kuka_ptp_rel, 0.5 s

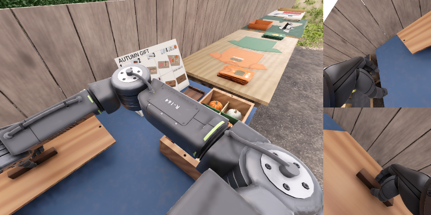R joints 95 0 -99 89 54 -75 87, 518 137 95, 5 1 -100, 98 18 5, 14, tips 14 29 103, 17 56 105, 3 55 104, -11 54 102, -24 54 92. L joints 93 127 -72 140 82 -75 38, 283 459 191, 0 0 -100, -92 -40 0, 44, tips 13 -11 105, 17 -67 105, 3 -68 105, -11 -68 102, -24 -70 92. Torso joints 629. Base. Head -40 43. Camera 116 -51 505, 56 -47 -68, -64 -76 0

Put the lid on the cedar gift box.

R: PTP_REL {A1 15.36, A2 8.11, A3 -6.92, A4 16.52, A5 9.67, A6 4.33, A7 8.39}
R: GRIP(0.3)
L: PTP_REL {A1 -0.01, A2 -0.10, A3 0.14, A4 -0.08, A5 0.09, A6 -0.12, A7 0.00}
L: GRIP(44.6)
